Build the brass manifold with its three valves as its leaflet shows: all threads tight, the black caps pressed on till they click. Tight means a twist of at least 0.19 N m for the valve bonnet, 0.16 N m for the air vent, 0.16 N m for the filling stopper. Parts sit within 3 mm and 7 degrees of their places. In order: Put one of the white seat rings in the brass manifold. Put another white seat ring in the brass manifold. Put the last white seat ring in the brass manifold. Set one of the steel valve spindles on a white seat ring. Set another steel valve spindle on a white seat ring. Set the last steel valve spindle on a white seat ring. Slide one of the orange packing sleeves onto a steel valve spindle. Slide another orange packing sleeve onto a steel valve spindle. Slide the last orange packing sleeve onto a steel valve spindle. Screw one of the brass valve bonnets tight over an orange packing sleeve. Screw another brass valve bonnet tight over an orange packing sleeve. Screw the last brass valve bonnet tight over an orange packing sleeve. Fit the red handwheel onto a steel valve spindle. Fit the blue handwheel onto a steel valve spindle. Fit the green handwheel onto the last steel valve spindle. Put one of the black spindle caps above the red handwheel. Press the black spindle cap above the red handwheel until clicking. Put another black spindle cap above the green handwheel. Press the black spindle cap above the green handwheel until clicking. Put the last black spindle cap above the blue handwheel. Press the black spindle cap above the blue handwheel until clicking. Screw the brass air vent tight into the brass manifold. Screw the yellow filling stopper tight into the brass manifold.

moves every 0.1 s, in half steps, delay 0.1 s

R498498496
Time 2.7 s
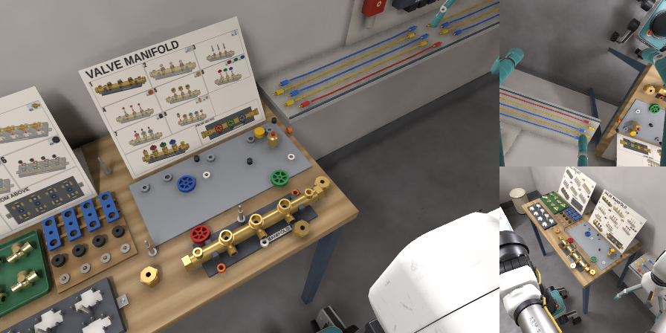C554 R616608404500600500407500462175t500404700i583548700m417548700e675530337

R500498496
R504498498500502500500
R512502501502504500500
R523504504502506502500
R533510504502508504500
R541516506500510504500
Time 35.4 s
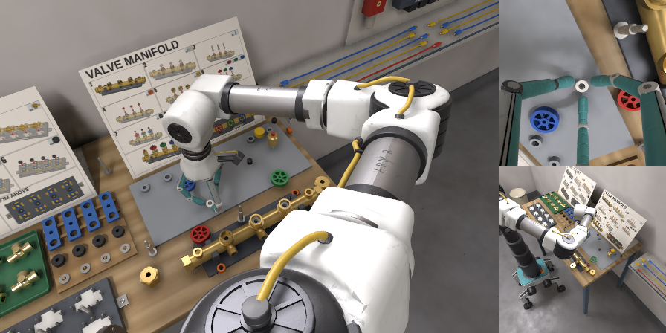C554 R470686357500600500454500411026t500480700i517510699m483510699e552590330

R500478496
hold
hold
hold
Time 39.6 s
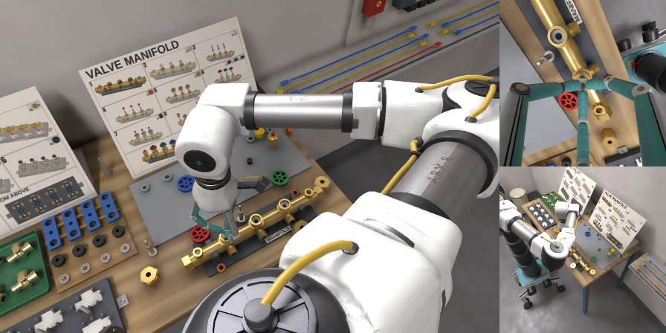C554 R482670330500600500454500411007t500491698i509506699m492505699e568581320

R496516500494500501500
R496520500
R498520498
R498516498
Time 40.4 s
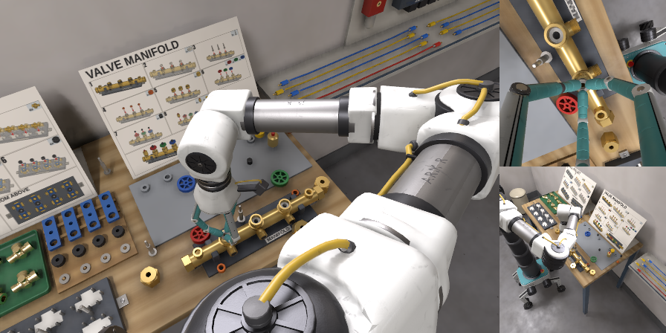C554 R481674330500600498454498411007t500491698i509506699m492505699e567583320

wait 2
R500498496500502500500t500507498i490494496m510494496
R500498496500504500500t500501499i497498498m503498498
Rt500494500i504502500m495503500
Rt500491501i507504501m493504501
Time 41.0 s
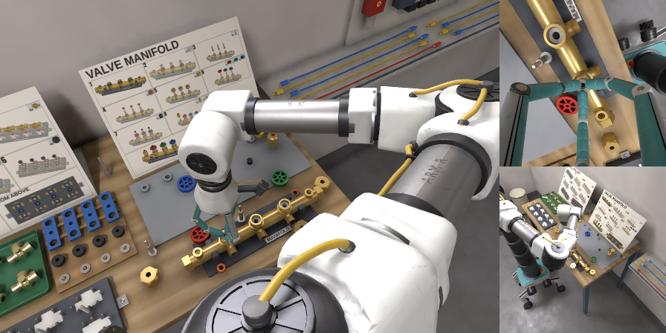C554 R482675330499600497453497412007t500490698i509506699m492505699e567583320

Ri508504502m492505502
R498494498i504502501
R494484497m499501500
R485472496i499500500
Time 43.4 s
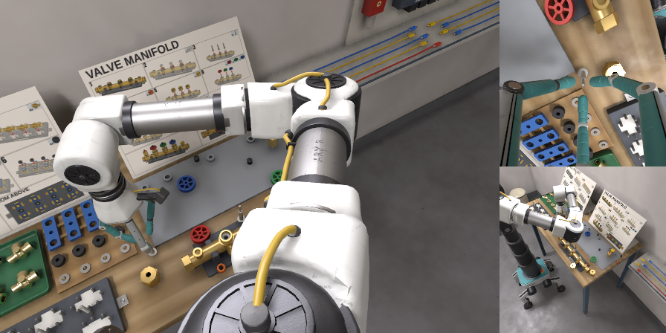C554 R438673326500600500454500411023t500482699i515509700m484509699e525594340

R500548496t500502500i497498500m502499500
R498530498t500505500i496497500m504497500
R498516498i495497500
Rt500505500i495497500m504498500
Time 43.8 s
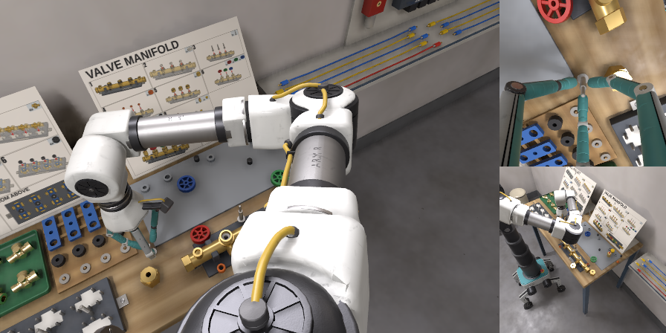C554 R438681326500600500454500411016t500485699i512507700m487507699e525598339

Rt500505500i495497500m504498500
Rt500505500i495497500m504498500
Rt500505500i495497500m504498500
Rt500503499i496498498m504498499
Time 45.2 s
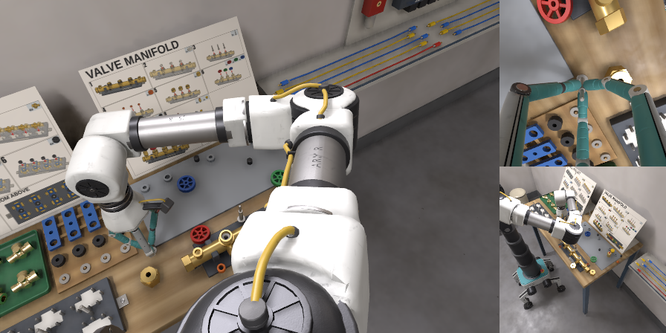C554 R438680326500600500454500411005t500491699i507504699m492505699e526598339

R587442506
R607442506
R618444507e624440460
R622446509
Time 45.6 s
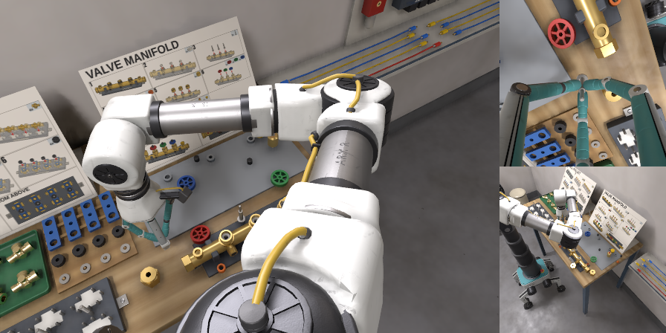C554 R450671327499600500454500411005t500491699i507504699m492505699e538592337

R620446509
R616448507
R603460505
R585474503
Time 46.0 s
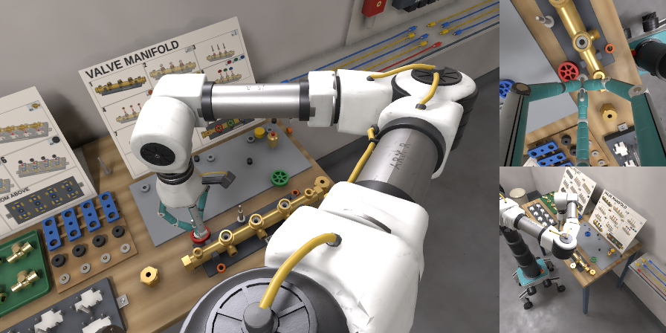C554 R469663329499600500454500411005t500491699i507504699m492505699e558583328

R559496502
R532514500
R514516500
R504510500
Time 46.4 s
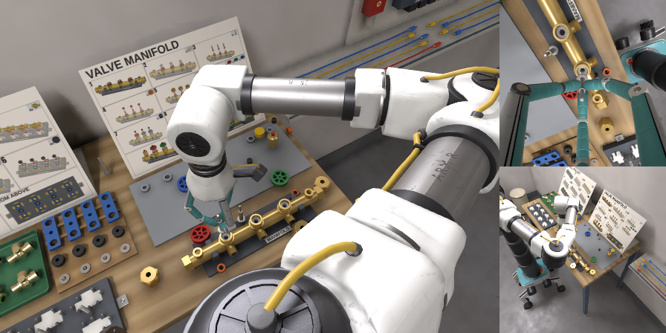C554 R481661330499600500454500411005t500491699i507504699m492505699e568578320

hold
hold
hold
R502508496500500502500
R504516496500500504500
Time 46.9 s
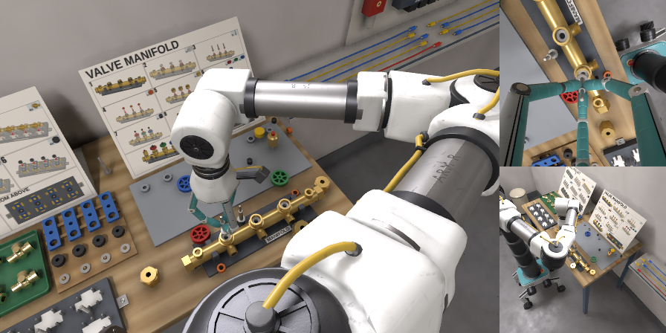C554 R482663330500600500454500411005t500491699i507504699m492505699e569578320

R504524496
R502524496
R500522496
R498518496
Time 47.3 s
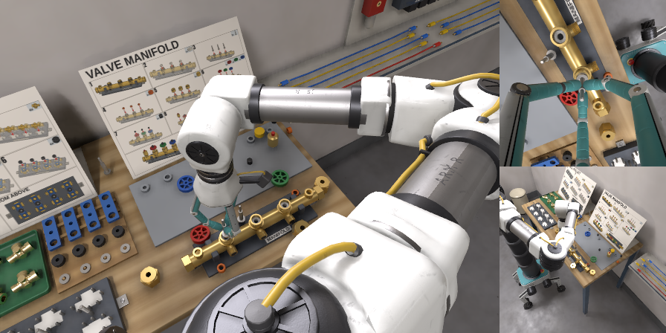C554 R482666330498600500454499411005t500491699i507504699m492505699e570579318

R500514496
R500512496
Rt500509497i488492495m514492494
R502510498
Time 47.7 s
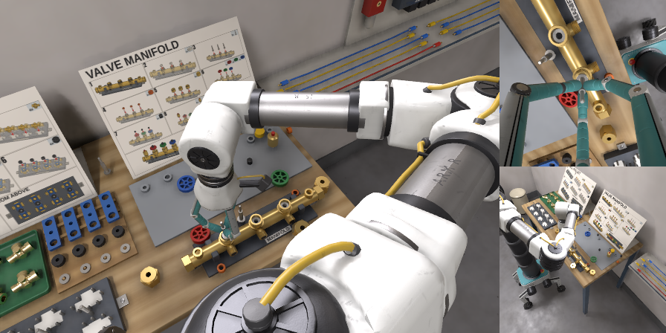C554 R482668330498600500454499411004t500492698i506504699m491505699e570580318

hold
hold
hold
R504500498
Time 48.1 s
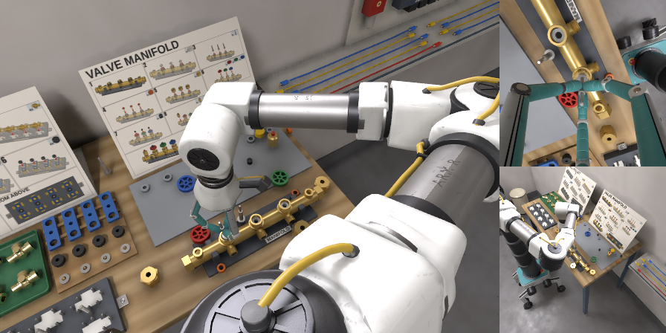C554 R482669330497600500454499411004t500492698i505504698m490506699e570580318

R502492498
R502492498
hold
Ri489494496m517491493
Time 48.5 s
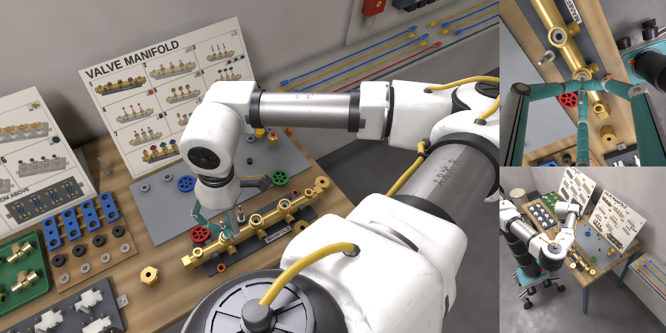C554 R482668330498600500454499411004t500491698i506503699m491506699e570580318

hold
hold
R502498496503500510500i487495495m514490493
R506500495504500518500
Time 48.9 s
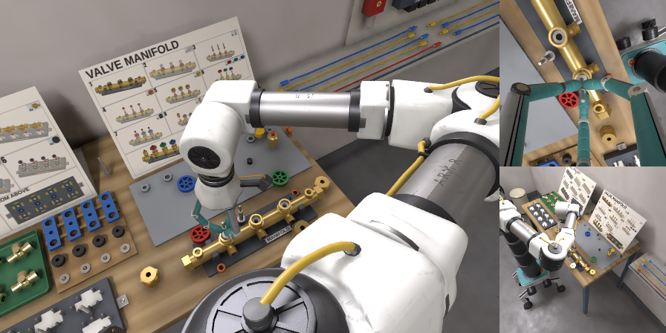C554 R482668330498600500454499411004t500491698i507502699m492506699e570580318

R508504495504500518500
R504508496503500512500i487496495m513489494
hold
R498508498
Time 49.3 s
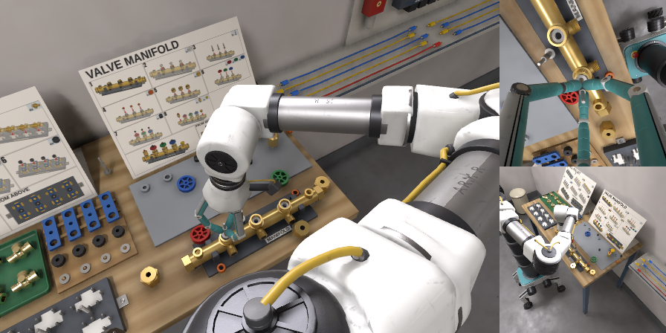C554 R483668329489599502454497411004t500492698i506503699m492507699e575577313

Rt500508498m513488494
hold
hold
hold
R500498498500500500500i488497496m514487493
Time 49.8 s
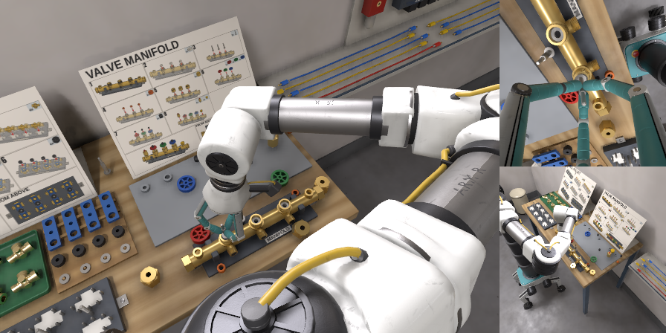C554 R482669329489599502454497411004t500492698i506503698m491507699e575577313

R500492496
R498486496
R498484498
R498486500494500503500
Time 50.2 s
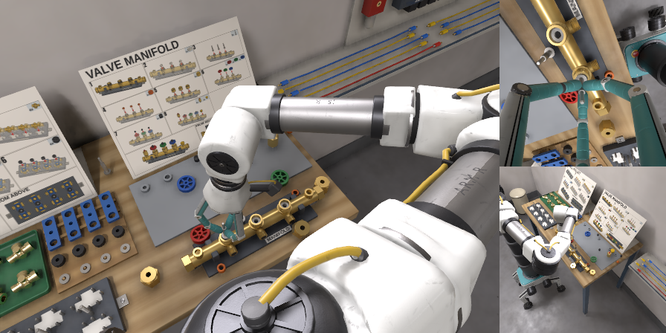C554 R483668329489599502454497411004t500491699i505503698m490505699e576577312

R500492502489500505500
R502498504483500508500
R502498504481500510500
R500498504i490497497
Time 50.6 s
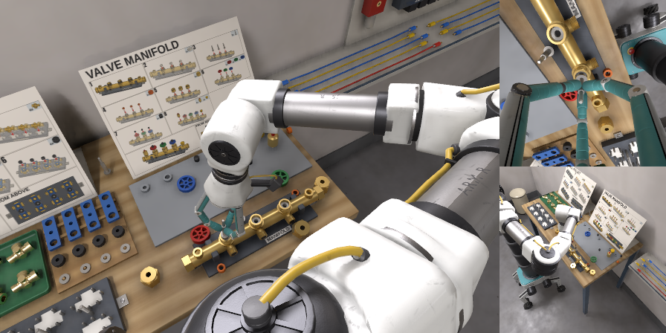C554 R483667330487599497454491411004t500491699i505503698m490505699e576576312

R500498500492500505500
R498498498
hold
hold
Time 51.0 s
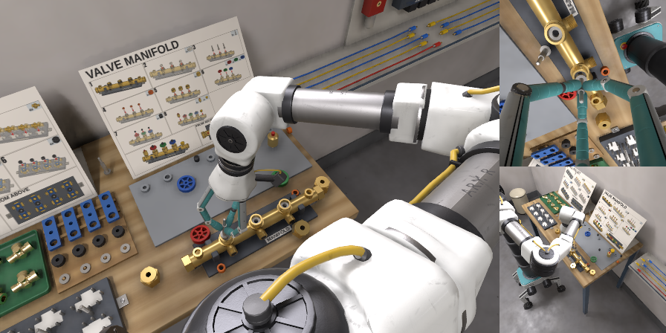C554 R483667330483598491455484412004t500491699i505503699m490505699e577576311

R495498492507500491500
R491498491514500482500
R491498491514500482500
R491500495
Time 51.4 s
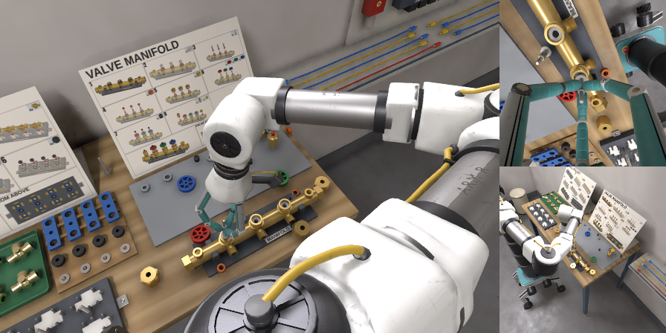C554 R482667329488599495454490412004t500491699i505503699m490505699e576577312

R498506496
R500510496
R500514496
R498514496
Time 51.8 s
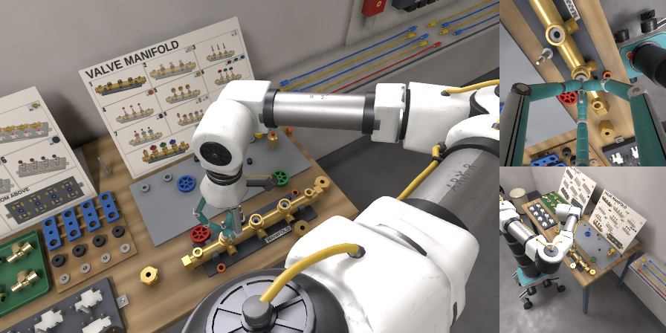C554 R482668329491600498454494412004t500491699i505503699m490505699e573578315

Rt499509497i491498497m516490493
hold
hold
hold
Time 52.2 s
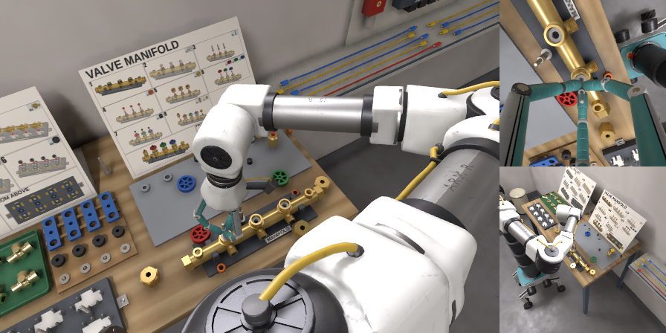C554 R482670329491600498454494412004t500491699i505503699m490505699e573579315

R498500498500502500500t500504499i495499499m508494497
R500498498500504500500t500499500i499500500m500500501
Ri501501500m499500500
R500496498t500499500i501501500m499501500
R498484496t500498500i502501500m499501499
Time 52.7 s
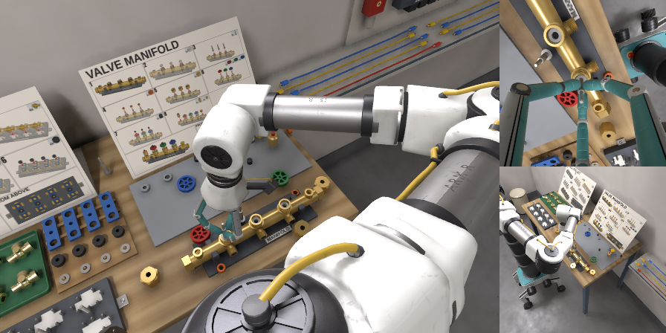C554 R482670329491600498452494412007t500490699i506504699m489506700e573579315

R498464496t500497500i502501500m498501500
R498434496t500494500i507504500m495503500e508470495
R494412501502502500500t500498500i505503500m498501500
R477416511502508498500t500498500i505503500
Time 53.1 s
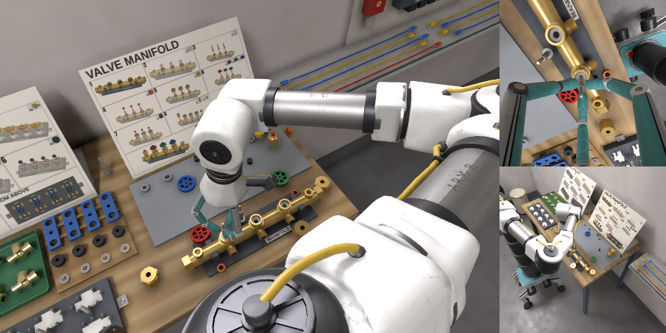C554 R482666329491600498452494412014t500486699i509506699m486508700e574578315

R455434525502514498500i502501500
R424466543502522498500
R400492559502528498500
R385508567504532498500
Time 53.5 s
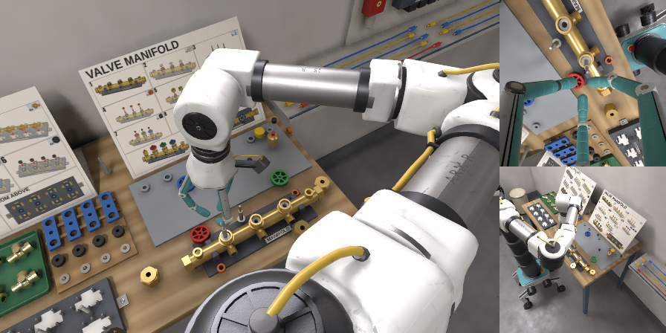C554 R477655333492600499447495416020t500484699i514508699m486508700e569576320

R379516572506534495500
R377518572506534497500
R375518572506534497500
R375518572506534497500e377524554
